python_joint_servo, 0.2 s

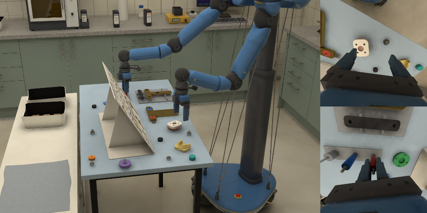R joints 12 43 45 0 -89 -12, 656 -341 62, 0 0 -100, 0 100 0, 19. L joints -3 20 91 0 -112 3, 550 195 107, 0 0 -100, 0 100 0, 94. Torso joints 789. Base. Camera 1485 1910 1065, -39 -82 -42, -90 43 0
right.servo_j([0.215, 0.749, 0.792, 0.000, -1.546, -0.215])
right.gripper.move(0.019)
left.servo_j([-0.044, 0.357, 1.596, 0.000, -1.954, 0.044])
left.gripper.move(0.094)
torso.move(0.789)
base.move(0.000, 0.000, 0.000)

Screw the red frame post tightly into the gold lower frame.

right.servo_j([0.215, 0.744, 0.828, 0.000, -1.576, -0.215])
right.gripper.move(0.000)
left.servo_j([-0.044, 0.357, 1.597, 0.000, -1.954, 0.044])
